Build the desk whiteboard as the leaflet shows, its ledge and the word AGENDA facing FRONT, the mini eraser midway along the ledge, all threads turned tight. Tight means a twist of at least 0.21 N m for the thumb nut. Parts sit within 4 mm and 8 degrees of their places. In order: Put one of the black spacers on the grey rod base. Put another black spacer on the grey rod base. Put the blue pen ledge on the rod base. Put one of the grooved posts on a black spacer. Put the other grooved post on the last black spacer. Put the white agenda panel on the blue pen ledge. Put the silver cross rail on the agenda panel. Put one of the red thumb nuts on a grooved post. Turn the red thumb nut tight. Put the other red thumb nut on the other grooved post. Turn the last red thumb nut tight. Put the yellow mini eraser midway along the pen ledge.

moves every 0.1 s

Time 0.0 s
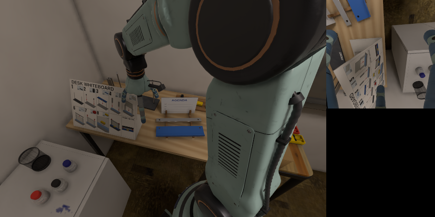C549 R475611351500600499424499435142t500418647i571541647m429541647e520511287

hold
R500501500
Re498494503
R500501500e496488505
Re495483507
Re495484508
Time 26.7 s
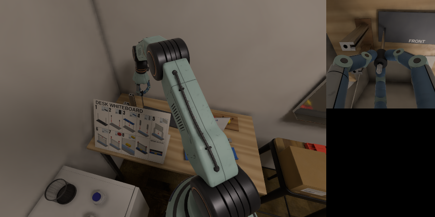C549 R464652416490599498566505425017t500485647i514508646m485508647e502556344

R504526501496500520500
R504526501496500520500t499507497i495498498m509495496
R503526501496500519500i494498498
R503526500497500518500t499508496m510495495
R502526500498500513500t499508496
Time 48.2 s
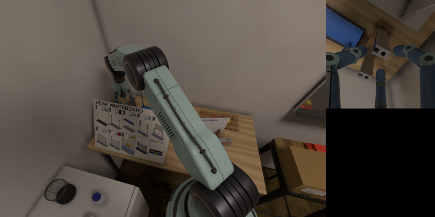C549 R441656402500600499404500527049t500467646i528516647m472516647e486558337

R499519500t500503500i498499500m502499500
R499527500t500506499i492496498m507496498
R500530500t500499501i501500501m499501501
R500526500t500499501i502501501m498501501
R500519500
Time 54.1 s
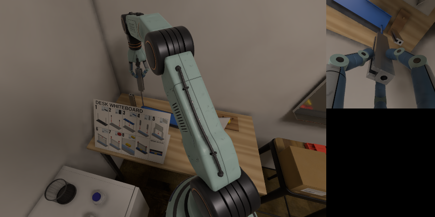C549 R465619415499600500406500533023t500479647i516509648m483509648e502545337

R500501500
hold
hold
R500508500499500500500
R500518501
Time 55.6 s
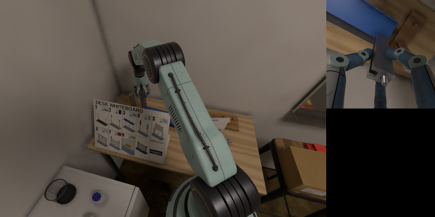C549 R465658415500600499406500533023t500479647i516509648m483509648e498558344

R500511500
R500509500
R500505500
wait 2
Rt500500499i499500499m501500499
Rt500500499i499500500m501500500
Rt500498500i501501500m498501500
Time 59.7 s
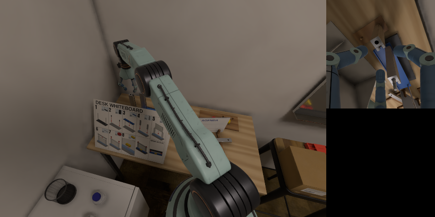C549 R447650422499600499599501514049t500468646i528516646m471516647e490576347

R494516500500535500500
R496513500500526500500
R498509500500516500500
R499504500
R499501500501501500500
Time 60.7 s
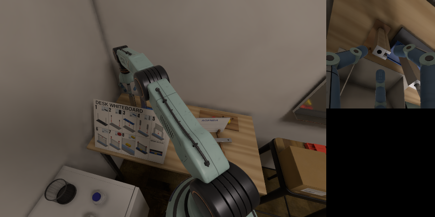C549 R445656422499600499596500473049t500468646i528516646m471516647e489579348

hold
R500510500t500502500i497498499m504498499
R500520500t500508498i489494497m512494496
R500528500t500503500i496498499m505498499
R500530500t500509497i489494496m511494496
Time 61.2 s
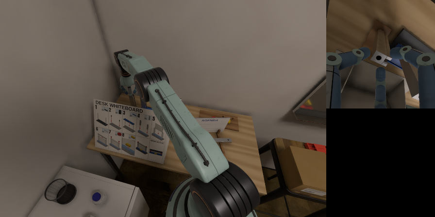C549 R445661422499600499596500473037t500472645i522513645m478513645e488583349

R500526500t500497501i504502502m495502502
R500518500
R500510500
Rt500498501m497502501
hold
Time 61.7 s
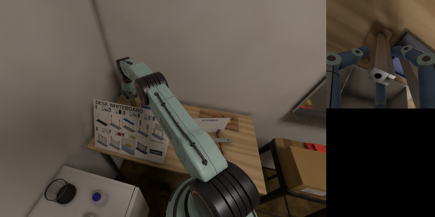C549 R445672422499600499596500473043t500470647i525515647m474515646e488587349

hold
Rt500509500i491495500m509495500
hold
Ri491495500m509495500
hold
Rt500502500i496498500m505498500
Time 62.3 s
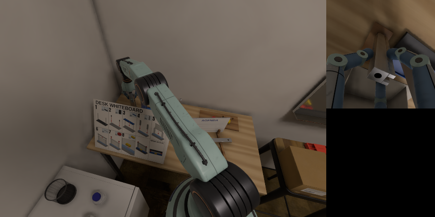C549 R445672422499600499596500473026t500478647i517510648m482510647e488587349

Rt500503500i494497499m507496499
Rt500504499i492496497m510495497
Rt500505499i490495496m511495496
Rt500505498i488495494m512495494
Rt500506497i487495493m513495493
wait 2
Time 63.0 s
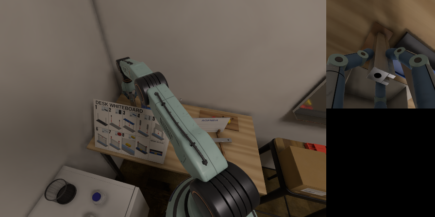C549 R445672422499600499596500473023t500479647i517508647m484509647e488587349

R500488500
R500475500
R500463501500496500500
R502458501500491500500
R504451501500482500500
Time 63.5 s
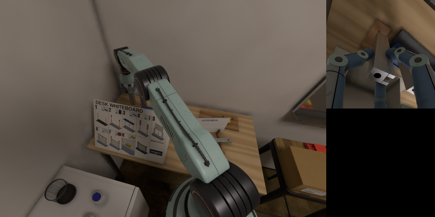C549 R446655422499600500598501482023t500479647i517508647m484509647e489580348

R507446501500474500500
R510445500500468500500
R514446498499464500500
R518446496499460500500
R522449495500457500500
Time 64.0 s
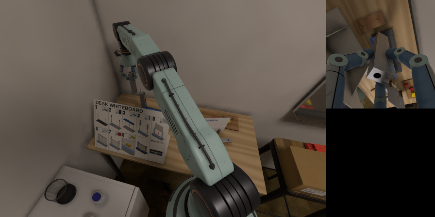C549 R453626422499600499588501547023t500479647i517508647m484509647e493566345

R527452493500455500500
R530456490500454499500
R534462488500454499500
R538466487500454500500
R542472485499454500500
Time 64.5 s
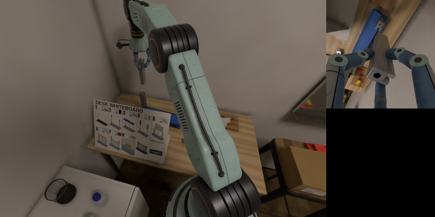C549 R471605416498600500523501597023t500479647i517508647m484509647e504544337

R544478483499454499500
R547485482500454499500
R550490481500454500500
R551496480500455500500
R551501479500457499500
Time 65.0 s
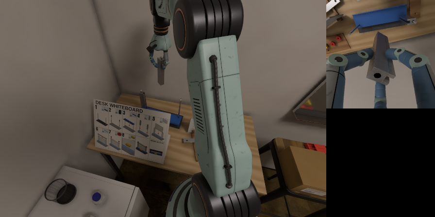C549 R497599406498600500443499582023t500479647i517508647m484509647e517527323

R550508479499461499500
R549515480499463499500
R544522483500469499500
R536527485500475499500
R522527491500483499500
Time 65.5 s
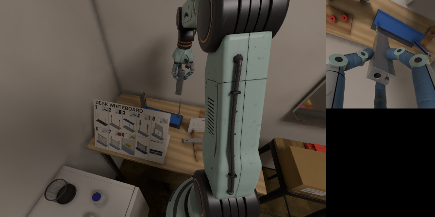C549 R521610396499600500407499537023t500479647i517508647m484509647e526520314

R509521497500492500500
R502512500
R500504500
hold
hold
hold
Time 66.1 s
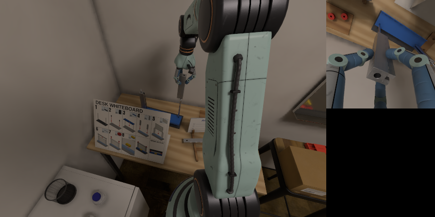C549 R522614396499600500406499534023t500479647i517508647m484509647e527520315

R500501501
R501503501
R501504500
R501505500
R500505500
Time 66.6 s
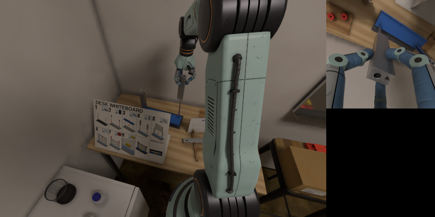C549 R522616396499600499406499534023t500479647i517508647m484509647e527520316

R500504501
R500504500
R500504500
R500504500
R500504500
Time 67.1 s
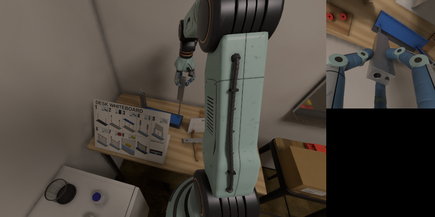C549 R522619396499600499406499534023t500479647i517508647m484509647e527521317

hold
hold
hold
R499508500500499499500
R499518500
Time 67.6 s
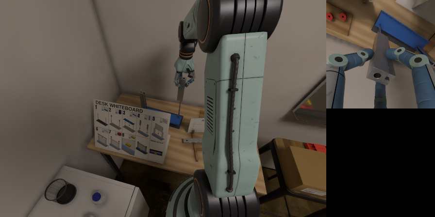C549 R522621396499600499406500533023t500479647i517508647m484509647e527521318

R499527500500500499500
R499532500
R500537500
R500542500
R500543500
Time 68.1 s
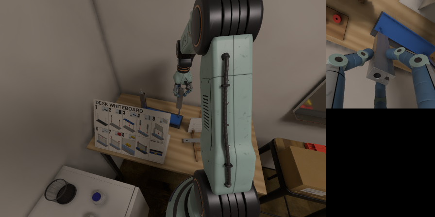C549 R522639396500600499406501533023t500479647i517508647m484509647e526527325

R500542500
R500537500
R500530500
R500521500
R500514500
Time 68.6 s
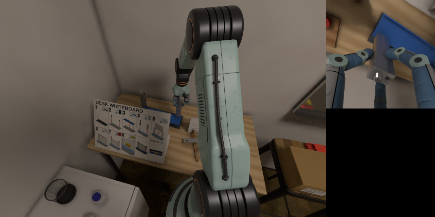C549 R522657396501600499406501533023t500479647i517508647m484509647e525534334

R500511500
R500510500
hold
R500501500
hold
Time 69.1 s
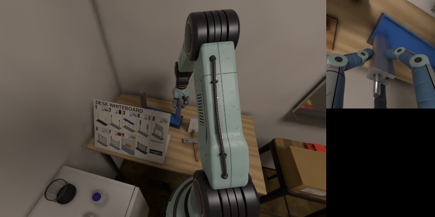C549 R522661396501600499406501533024t500478647i518509647m483509647e525536336

hold
Rt500501500i498500500m501500500
Rt500501500i499500500
Rt500499500i501500500m499500500
Rt500497500i502501500m498501500
Rt500495499i504502499m496502499
Rt500488500i512508499m487508499
Rt500492500i510507500m490507500
Ri506505500m493505500
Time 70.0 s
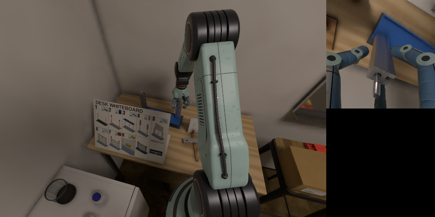C549 R522661396501600499406501533046t500468647i527514647m473515647e525536336

hold
hold
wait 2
R500498500
R500488500
R500477500
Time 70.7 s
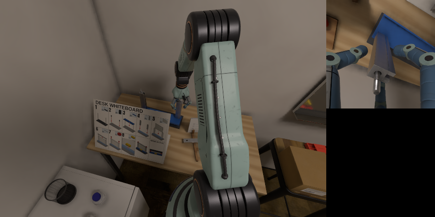C549 R522659396501600499406501533050t500467647i528516647m471516647e525535334

R500467500
R500464499
R503468498500502500500
R507475496500506500500
R519485489500514500500
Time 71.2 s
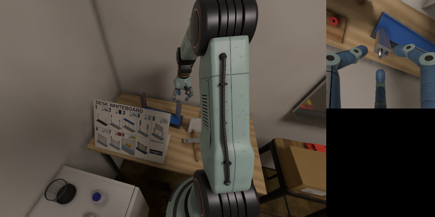C549 R523644396500600500407500536050t500467647i528516647m471516647e526527326

R531495482500522500500
R541506477500532500500
R545514475499540500500
R546518476499544500500
R546520477500545500500
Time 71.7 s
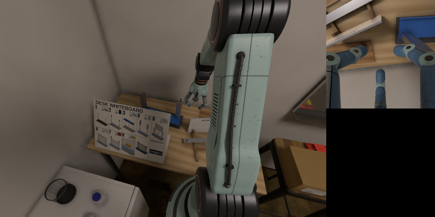C549 R542645385500600499440501580050t500467647i528516647m471516647e535524321

R544520478500540500500
R542520479500534500500
R532516484500523500500
R521512489500514499500
R510506495500506499500
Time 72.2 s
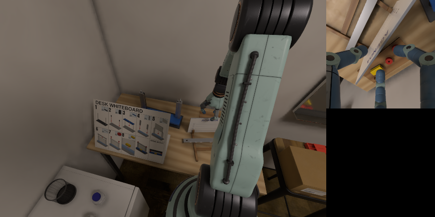C549 R563655374499600500497500600050t500467647i528516647m471516647e544525323

hold
R500500500
hold
R500501500t500501500i499500500m501500500
R500508500t500505498i494497498m506497498
R500518500t500501500i499500500m501500500
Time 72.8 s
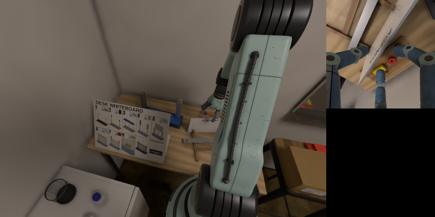C549 R564657374499600500500500600047t500469646i527516646m473516646e545526324

R500526500t500504499i494497498m506497498
R500530500t500499501i501500501m499500501
R500531500i501501501
R500530500m498501501
R500524500
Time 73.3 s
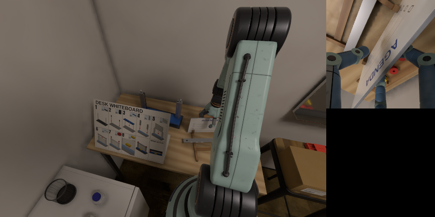C549 R564673373500600499500501600044t500470647i526515647m474515647e548535333

R500517500i501500500
R500509500
hold
hold
Rt500510500i492495500m508495500
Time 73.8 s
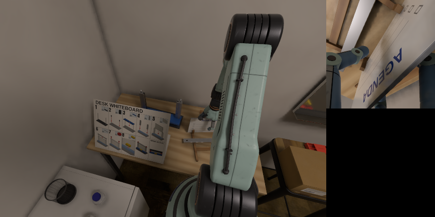C549 R564677373500600500500500600044t500470647i526515647m474515647e549538336

Rt500513501i493496502m507496502
Rt500514500i492496502m507496502
Rt500516497i491495500m509495500
Rt500518495i490494498m510494498
Rt500513496
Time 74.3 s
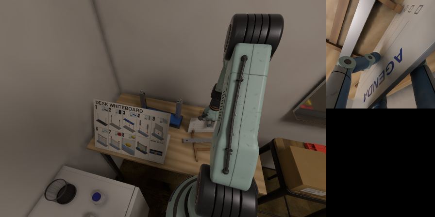C549 R564677373500600500500500600012t500492645i514509648m486509648e549538336

Rt500513495i493495498m507495498
Rt500517492i490492496m510492496
Rt500520490i489489495m511489495
Ri489485493m511486494
Ri489481491m511482491
Ri490479490m510479490
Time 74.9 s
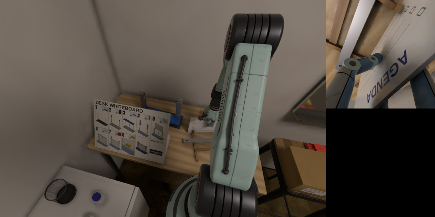C549 R565677373500600500500500600008t500496646i512511649m488511649e549538336

R500499500
R500489500
R500478500
R500470500
R498466500
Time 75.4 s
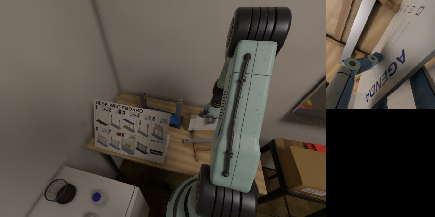C549 R564669373500600500500500600008t500495647i512509649m488509649e547533331

R493462502
R488458505
R482455509
R477455510
R472457512500502500500
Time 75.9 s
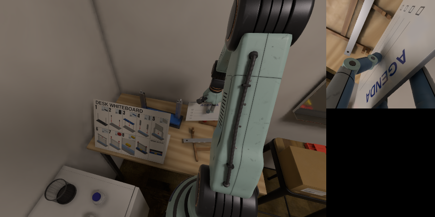C549 R557647377500600500500500600008t500495647i512509649m488509649e540522318

R468459514500503501500
R465462516501505501500
R463466517501506501500
R460469518501507501500
R459472518501508502500
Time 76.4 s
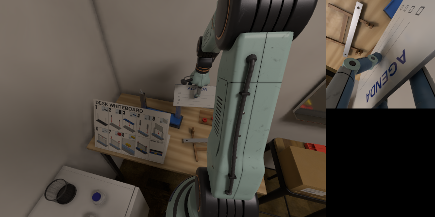C549 R537627385499600501509499600008t500495647i512509649m488509649e532518311

R457475519502508502500
R455478519502508501500
R454482520502508501500
R454486521502508501500
R452490521501508501500
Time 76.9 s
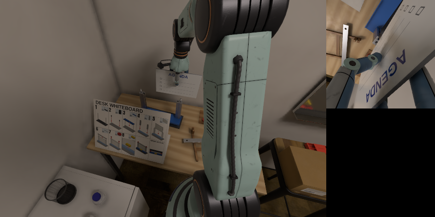C549 R513616396498600504524496597008t500495647i512509649m488509649e524519314

R453496521501507501500
R459505518502505501500
R468513514501503501500
R482518508501502501500
R493522504
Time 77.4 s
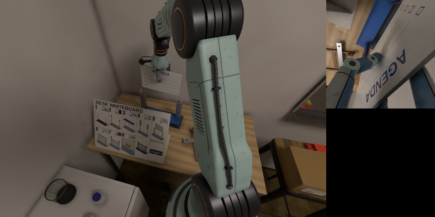C549 R494620404498600506533495594008t500495647i512509649m488509649e517526322

R499521501
R500518500
R500511499
hold
hold
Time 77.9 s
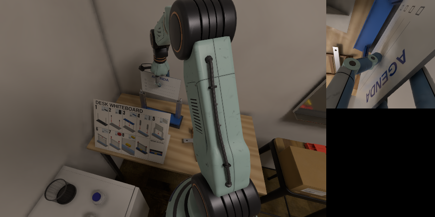C549 R493627405497600506533495594008t500495647i512509649m488509649e516528324

hold
R501500500
R501502501
R500504501
R500505501500501500500
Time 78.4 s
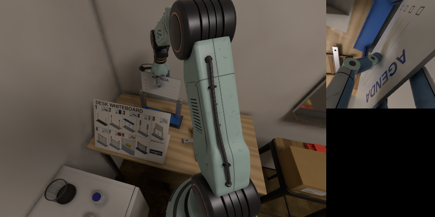C549 R493628405497600506533495594008t500495647i512509649m488509649e516528325

R500504500
R500504500500500500500
R500504500
R501504499
R503503499
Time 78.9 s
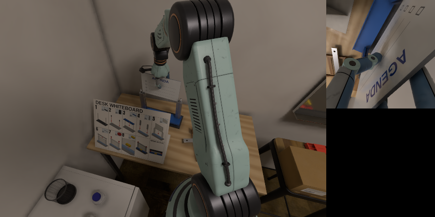C549 R493630405497600506534495594008t500495647i512509649m488509649e515529326

R503504499
R502504499
R500505500
R500505500
R500503500
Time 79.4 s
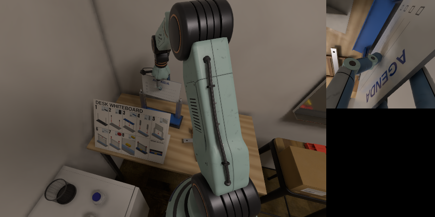C549 R494633405497600506534495594008t500495647i512509649m488509649e516530326

hold
hold
R498509501499500498500
R496519501499500497500
R496528502499500498500
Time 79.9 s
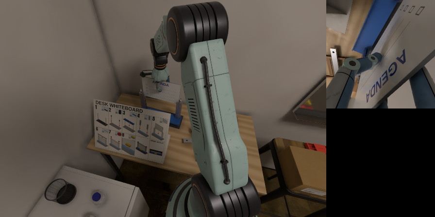C549 R494638405500600505533495594008t500495647i512509649m488509649e514532329

R498532501499500498500
R500537500500500499500
R500540500
R500539500
R500535500
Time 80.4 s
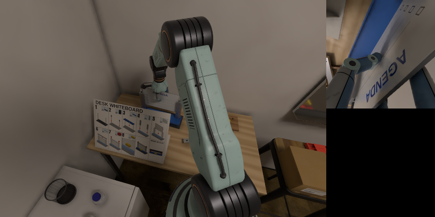C549 R493658405501600505533495594007t500495647i512509649m488509649e511541337

R500526499
R500517499
R500511500
R500510500
hold
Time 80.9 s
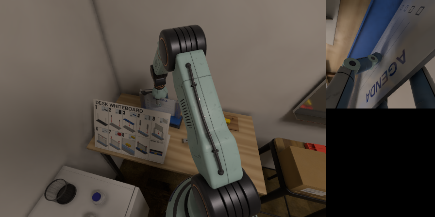C549 R493668405501600505533495594007t500494647i512509649m488509649e510546341

R500501500
hold
hold
R500500500t500510495i499498499m501498499
Rt500501500i499500500m501500500
Rt500498500i502500500m498500500
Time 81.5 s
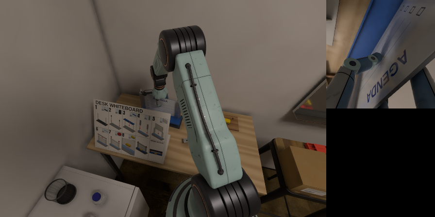C549 R493668405501600505533495594010t500494647i512512649m488512649e510546341

Rt500495500i504500499m496500499
Rt500487499i509502498m491502498
Rt500476498i520508497m480508497
Rt500470499i525512498m475512498
Rt500468500i525513499m475513499
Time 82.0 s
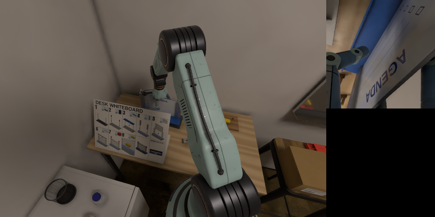C549 R493668405501600505533495594059t500465646i534520646m467520646e510546341

Rt500479501i515508500m485508500
hold
Rt500497500
hold
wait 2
R500494500
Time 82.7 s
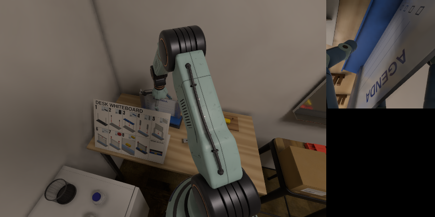C549 R493668405501600505533495594086t500449647i544525646m456525646e510546341

R500483500
R500472500
R500466500
R501463499500502500500
R504461497499507500500
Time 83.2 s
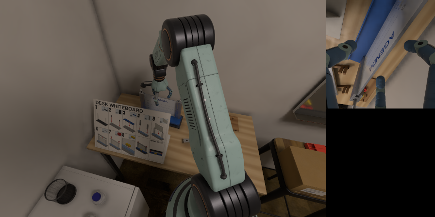C549 R493654405501600505534495594086t500449647i544525646m456525646e512539335

R511462492499514500500
R522464484499522500500
R533472476499529500500
R540483472499535500500
R543495470499539500500
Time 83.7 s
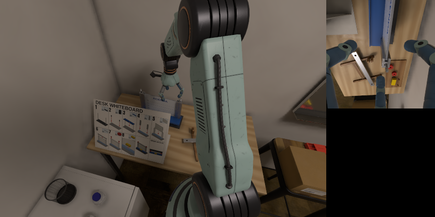C549 R507637395502600503572496569086t500449647i544525646m456525646e519526323

R543504470499541500500
R542512472499544501500
R541518473499545501500
R538522474499544500500
R536525476500544500500
